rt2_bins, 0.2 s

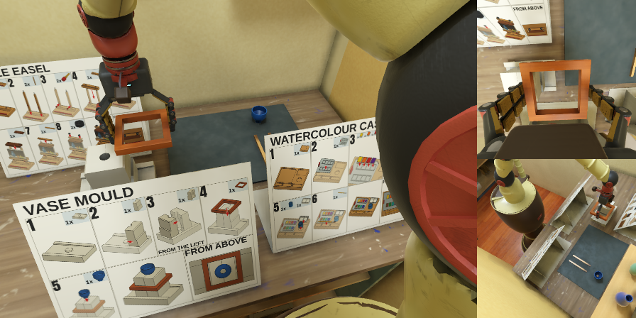R 661 172 203, 0 -1 -100, -9 -100 1, 123. Base. Camera 120 145 674, 61 -26 -75, -35 -94 4

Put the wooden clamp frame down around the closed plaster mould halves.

0 127 166 131 128 128 128 43 128 128 128
